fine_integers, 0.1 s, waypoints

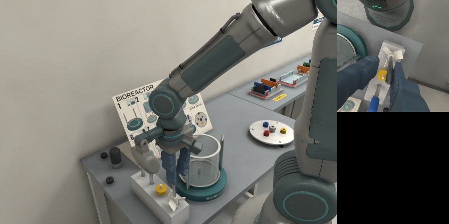R 305 149 187, 0 0 -100, -3 100 0, 25. Base. Camera -100 491 698, 67 -56 -49, -66 -75 -4
30550,14881,18677,-401,31401,-49,2500,0,0,0

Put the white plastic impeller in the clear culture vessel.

30542,14918,18715,-409,31396,-50,0,45,85,0
